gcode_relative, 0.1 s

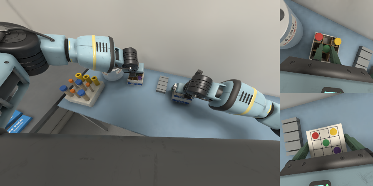R 504 -245 30, 47 -13 -87, -25 -97 1, 110. L 621 40 62, 49 -7 -87, -9 -100 2, 23. Base. Head 1 57. Camera 185 2 495, 55 1 -84, 3 -100 0

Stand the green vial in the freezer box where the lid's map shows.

T2 G91 G1 X0.0 Y0.0 Z0.0 A0.0 B-0.1 C0.2 S20.0
